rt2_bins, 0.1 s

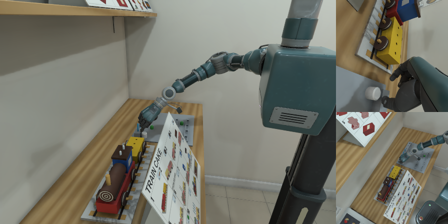R 607 -171 76, 48 -7 -88, 15 99 1, 22, tips 15 21 125, 16 73 126, 6 44 74, -10 40 66, -21 39 60. Base. Camera 191 674 615, 29 -86 -43, -94 -33 3

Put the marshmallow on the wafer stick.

0 129 125 125 128 127 132 196 128 128 128 128 128 128 128 128 128 128 128 128 128 128 128 128 128 128
